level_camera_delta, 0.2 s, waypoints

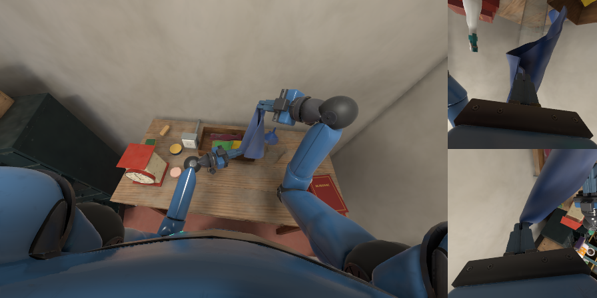R 136 344 413, -55 47 69, -25 69 -68, 5. L 70 601 386, 91 14 38, -38 0 92, 4. Base. Camera 885, 0 83 56, 100 0 0

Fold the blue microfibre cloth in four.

R500500500500500500501 L500500500500500500501 B500500500
